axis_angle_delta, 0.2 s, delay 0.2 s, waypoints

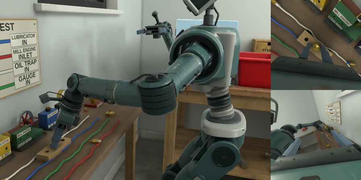R 323 -201 366, 17 98 -7, 98 -17 -10, 110. L 459 453 38, 36 19 -91, 48 -88 0, 36. Base. Camera -18 1129 438, 28 -92 -27, -95 -30 2

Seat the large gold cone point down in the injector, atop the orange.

left position: 0.0 0.0 0.0; gripper: 1.6
base: 0.1 0.0 0.0
